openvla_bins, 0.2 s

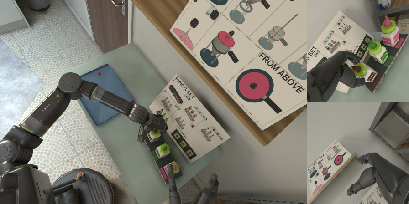R 103 194 497, 22 -91 35, 96 15 -22, 96, tips 15 -12 123, 21 106 124, 4 106 125, -13 107 122, -28 104 102. L 11 152 958, -13 44 89, -99 -4 -13, 52, tips 15 -13 124, 23 -80 125, 6 -81 125, -10 -40 65, -21 -40 59. Base. Camera 1067, 13 -44 -89

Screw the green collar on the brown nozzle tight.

128 128 128 128 128 128 255 128 128 128 128 128 128 128 128 128 128 128 128 128 128 128 128 128 128 137 97 63 140 128 128 128 128 128 128 128 128 128 128 128 128 128 129 129 128 128 128
